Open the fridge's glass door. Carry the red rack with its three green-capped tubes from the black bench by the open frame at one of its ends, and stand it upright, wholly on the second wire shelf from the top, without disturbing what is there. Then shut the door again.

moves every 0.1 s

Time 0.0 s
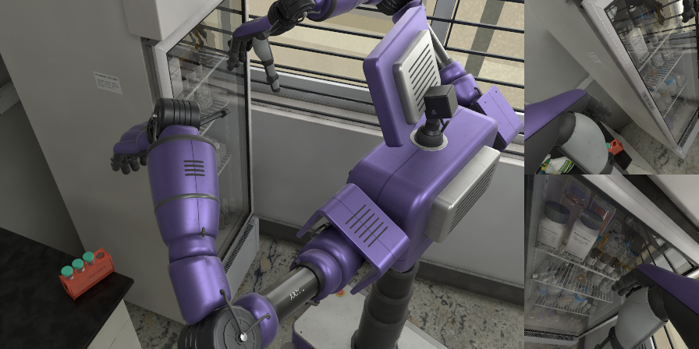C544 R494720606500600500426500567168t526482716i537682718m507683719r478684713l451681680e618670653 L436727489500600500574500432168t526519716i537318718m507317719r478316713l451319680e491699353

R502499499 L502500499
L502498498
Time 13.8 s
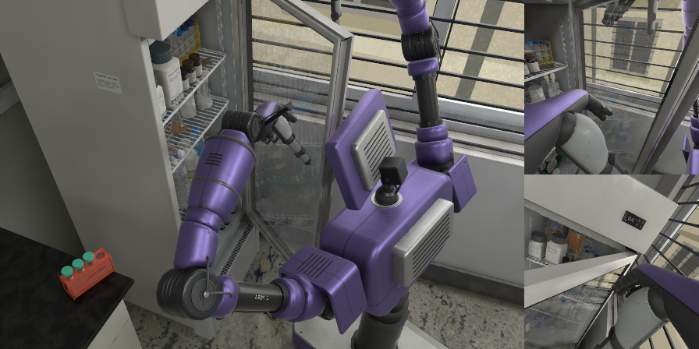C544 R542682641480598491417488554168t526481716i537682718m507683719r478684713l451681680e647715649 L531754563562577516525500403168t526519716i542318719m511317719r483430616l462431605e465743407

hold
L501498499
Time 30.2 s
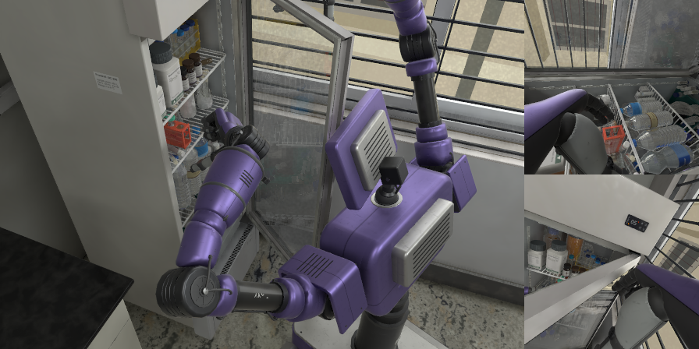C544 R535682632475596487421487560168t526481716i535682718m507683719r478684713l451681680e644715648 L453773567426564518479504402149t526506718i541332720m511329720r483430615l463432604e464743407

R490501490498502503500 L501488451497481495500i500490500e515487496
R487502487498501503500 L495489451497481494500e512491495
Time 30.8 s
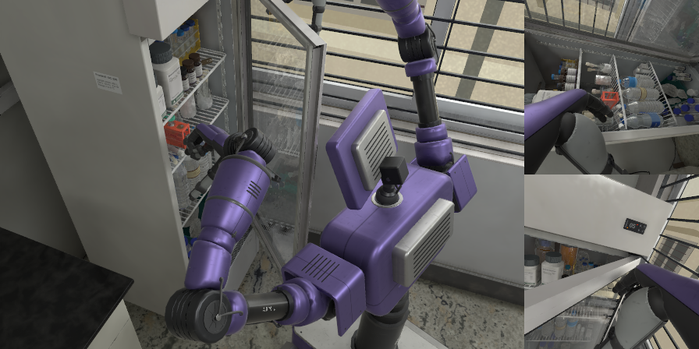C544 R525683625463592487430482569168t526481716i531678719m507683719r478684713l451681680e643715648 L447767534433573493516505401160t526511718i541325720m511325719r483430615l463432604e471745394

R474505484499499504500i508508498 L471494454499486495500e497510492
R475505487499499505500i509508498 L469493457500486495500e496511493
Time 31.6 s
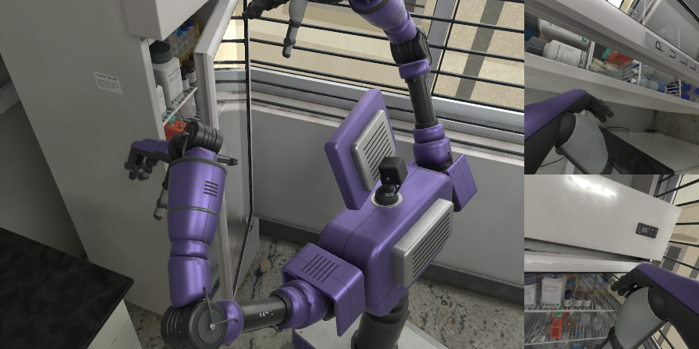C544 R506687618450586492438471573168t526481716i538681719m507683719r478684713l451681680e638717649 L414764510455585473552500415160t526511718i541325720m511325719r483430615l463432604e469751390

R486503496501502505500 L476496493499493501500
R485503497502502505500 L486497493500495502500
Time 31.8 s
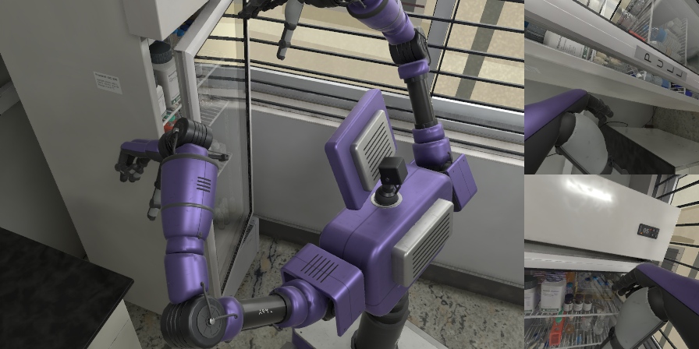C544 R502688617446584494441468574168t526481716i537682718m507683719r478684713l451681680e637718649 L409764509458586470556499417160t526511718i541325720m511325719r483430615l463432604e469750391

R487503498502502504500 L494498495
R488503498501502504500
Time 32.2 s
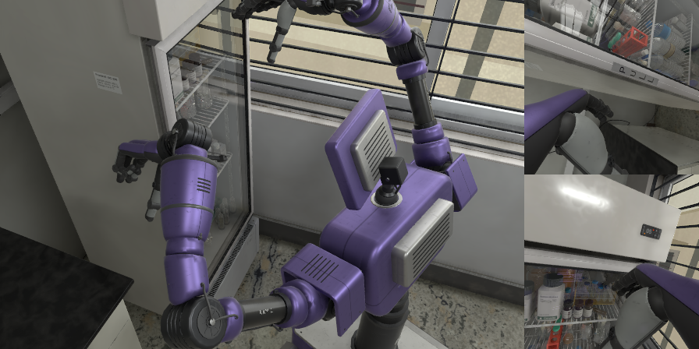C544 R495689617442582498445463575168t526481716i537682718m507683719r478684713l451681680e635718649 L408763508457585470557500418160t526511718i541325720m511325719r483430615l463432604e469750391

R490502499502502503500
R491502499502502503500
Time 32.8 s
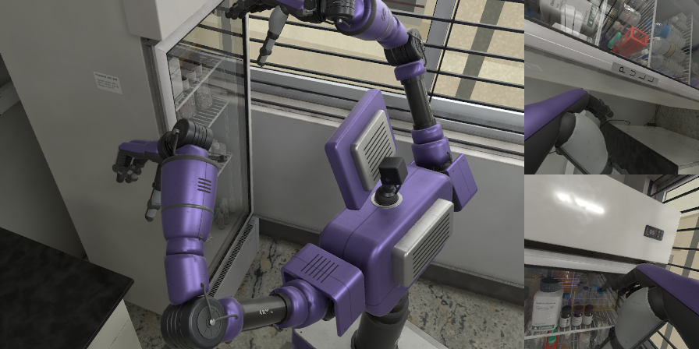C544 R489691618438578504450457575168t526481716i537682718m507683719r478684713l451681680e633719648 L408763508456585470557500418160t526511718i541325720m511325719r483430615l463432604e469750391

R495501501501501502500
R496500499501501501500
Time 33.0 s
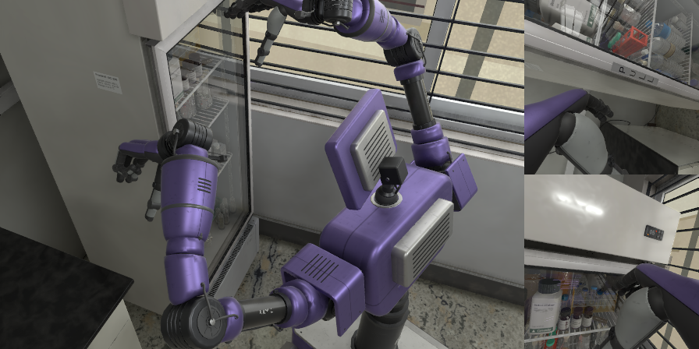C544 R488691618437577505452456576168t526481716i536681719m507683719r478684713l451681680e632719648 L408763508456585470557500418160t526511718i541325720m511325719r483430615l463432604e469750391

R499500498
R502500498
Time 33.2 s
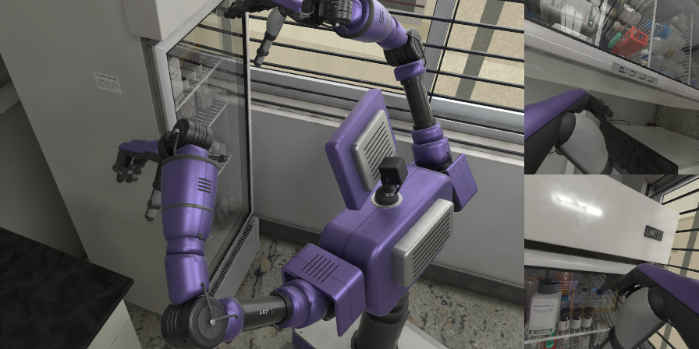C544 R488691618437577506452456576168t526481716i536681719m507683719r478684713l451681680e632718647 L408763508456585470557500418160t526511718i541325720m511325719r483430615l463432604e469750391

R512500495i502502499 L501500500
R522499491
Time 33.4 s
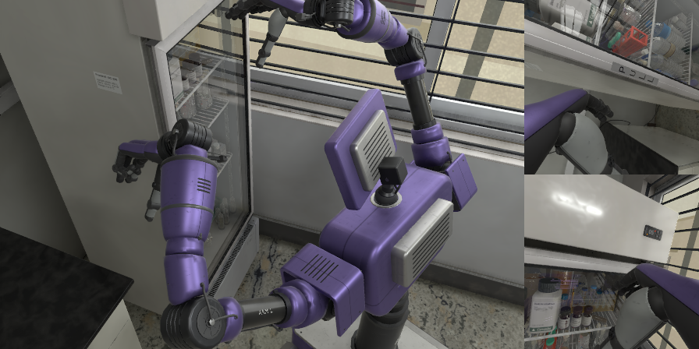C544 R490692617437577505452456576168t526481716i537682718m507683719r478684713l451681680e633718648 L408764508456585470557500418160t526511718i541325720m511325719r483430615l463432604e469750391

R532497486i500501500
R536498483
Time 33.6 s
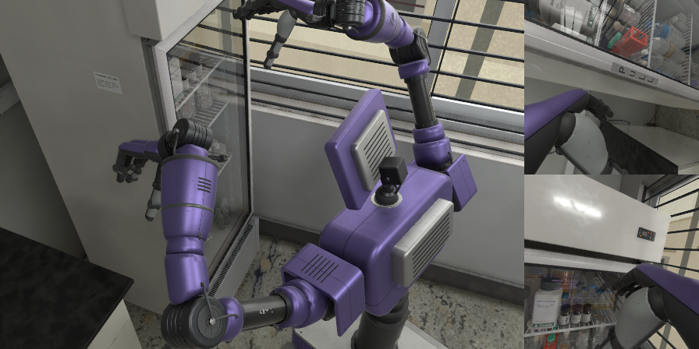C544 R498691614436576505453455576168t526481716i537684718m507683719r478684713l451681680e637718649 L408763508456585470557500418160t526511718i541325720m511325719r483430615l463432604e469750391

R531500486
R523500489
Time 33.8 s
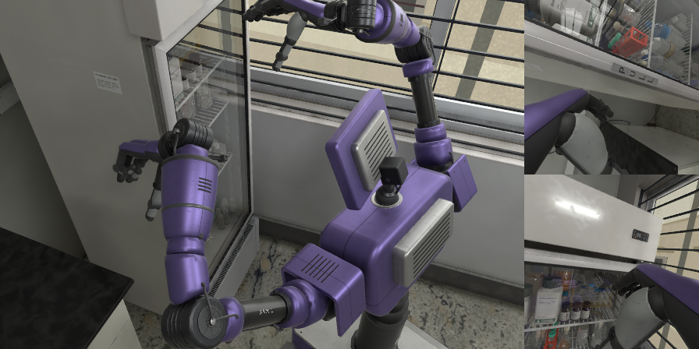C544 R504691612435576506453454576168t526481716i537683718m507683719r478684713l451681680e642717651 L409763508456585470557500418160t526511718i541325720m511325719r483430615l463432604e469750391

R515500493
R509499495
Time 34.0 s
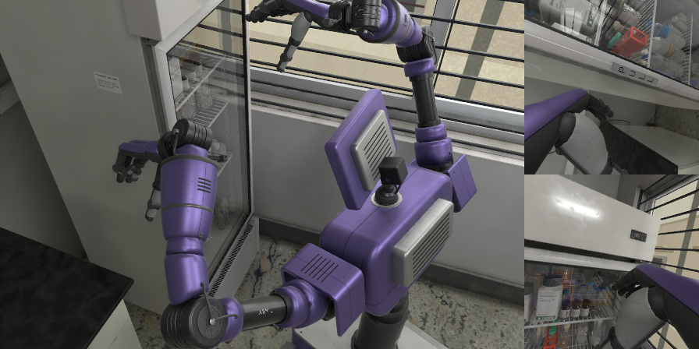C544 R507691611436577506453455576168t526481716i537683718m507683719r478684713l451681680e644717651 L408764508456585470557500418160t526511718i541325720m511325719r483430615l463432604e469750391

R504499497
hold
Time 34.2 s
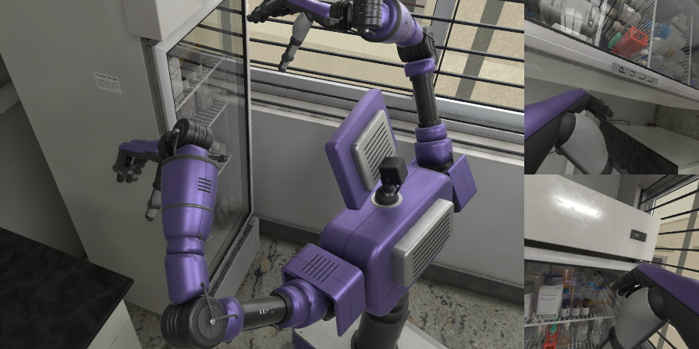C544 R507691610437577505452455576168t526481716i537683718m507683719r478684713l451681680e644717651 L408763508456585470557500418160t526511718i541325720m511325719r483430615l463432604e469750391

hold
hold
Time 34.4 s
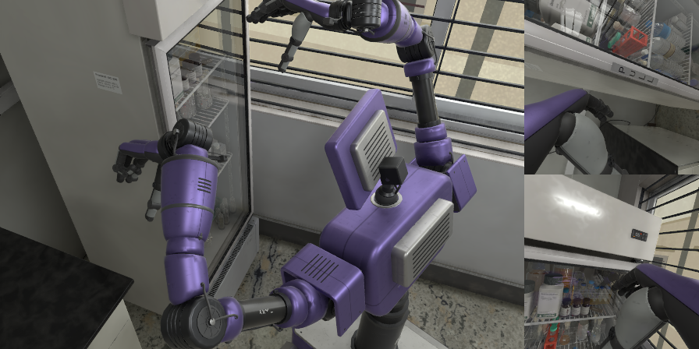C544 R507691610437578505452456576168t526481716i537683718m507683719r478684713l451681680e644717650 L408764508456585470557500418160t526511718i541325720m511325719r483430615l463432604e469750391

R502499499
hold
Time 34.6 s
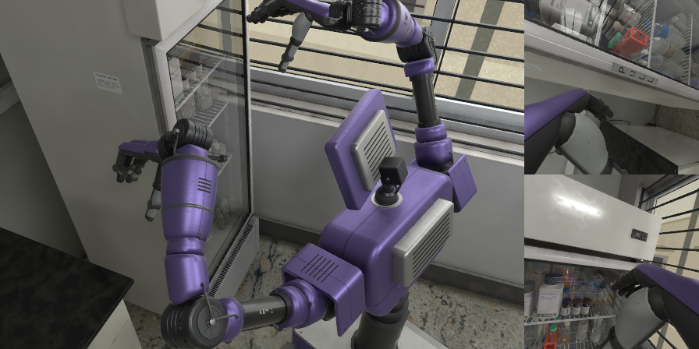C544 R507691610437578505452456576168t526481716i537683718m507683719r478684713l451681680e644717650 L408764508456585470557500418160t526511718i541325720m511325719r483430615l463432604e469750391

L501499499
hold
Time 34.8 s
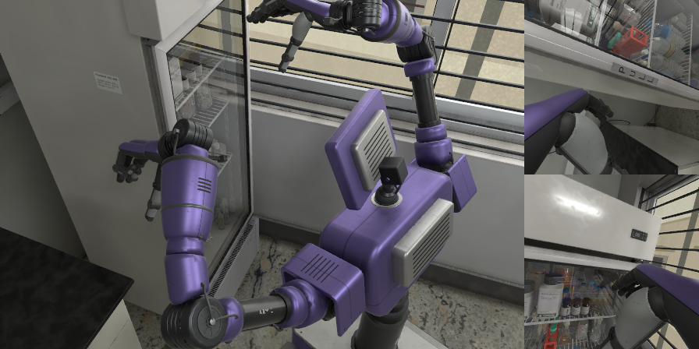C544 R507691610437578505452456576168t526481716i537683718m507683719r478684713l451681680e644717650 L408764508456585470557500418160t526511718i541325720m511325719r483430615l463432604e469750391

hold
hold
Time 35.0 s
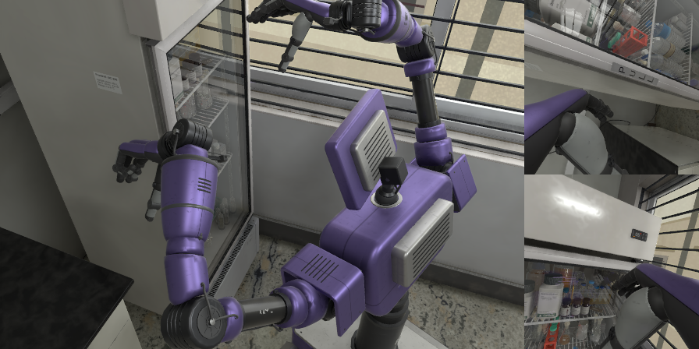C544 R507691610437578505452456576168t526481716i537683718m507683719r478684713l451681680e644717650 L408764508456585470557500418160t526511718i541325720m511325719r483430615l463432604e469750391

hold
hold
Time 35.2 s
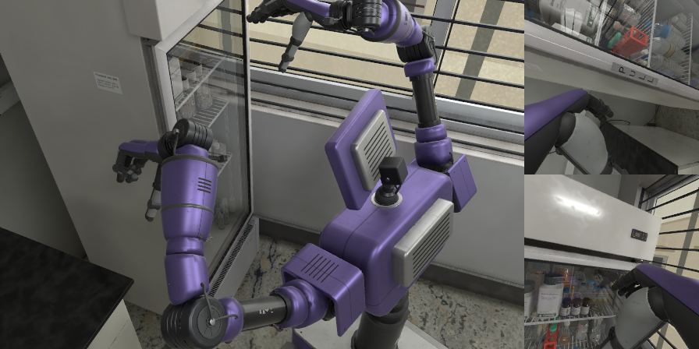C544 R507691610437578505452456576168t526481716i537683718m507683719r478684713l451681680e644717650 L408764508456585470557500418160t526511718i541325720m511325719r483430615l463432604e469750391

hold
hold
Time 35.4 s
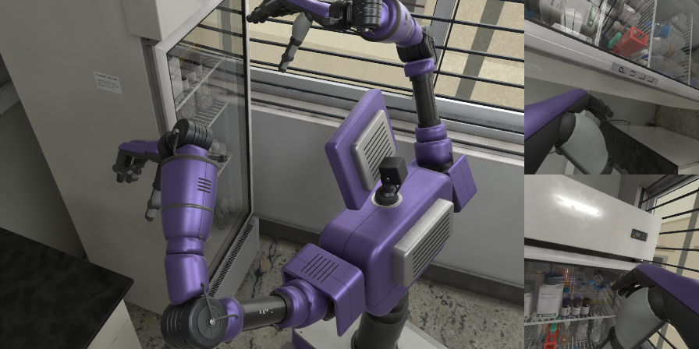C544 R507691610437578505452456576168t526481716i537683718m507683719r478684713l451681680e644717650 L408764508456585470557500418160t526511718i541325720m511325719r483430615l463432604e469750391

done
